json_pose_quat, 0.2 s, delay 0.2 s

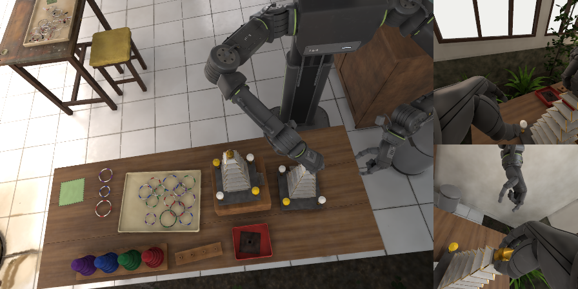R 552 -120 1125, 0 -2 -100, 32 95 -2, 18, tips 13 24 104, 20 54 105, 5 55 105, -9 33 49, -18 34 44. L 557 44 1115, 2 -64 -77, -100 -3 0, 28, tips 12 -11 104, 12 -67 105, 5 -36 62, -8 -34 55, -18 -33 50. Base. Camera 891 -304 2073, -41 -13 -90, -1 99 -14
{"right": {"position": [0.552, -0.120, 1.125], "rotation": [0.000, 0.161, 0.987, -0.011], "gripper": 0.018, "thumb": [0.013, 0.024, 0.104], "index": [0.020, 0.054, 0.105], "middle": [0.005, 0.055, 0.105], "ring": [-0.009, 0.033, 0.049], "little": [-0.018, 0.034, 0.044]}, "left": {"position": [0.557, 0.044, 1.115], "rotation": [0.237, 0.673, -0.656, 0.246], "gripper": 0.028, "thumb": [0.012, -0.011, 0.104], "index": [0.012, -0.067, 0.105], "middle": [0.005, -0.036, 0.062], "ring": [-0.008, -0.034, 0.055], "little": [-0.018, -0.033, 0.050]}, "base": [0.000, 0.000, 0.000]}

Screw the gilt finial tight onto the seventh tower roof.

{"right": {"position": [0.552, -0.118, 1.125], "rotation": [0.001, 0.451, 0.892, -0.007], "gripper": 0.003, "thumb": [0.014, 0.036, 0.101], "index": [0.019, 0.046, 0.104], "middle": [0.005, 0.050, 0.103], "ring": [-0.008, 0.034, 0.048], "little": [-0.017, 0.034, 0.044]}, "left": {"rotation": [0.237, 0.674, -0.655, 0.246], "index": [0.013, -0.068, 0.105], "middle": [0.005, -0.037, 0.061]}}
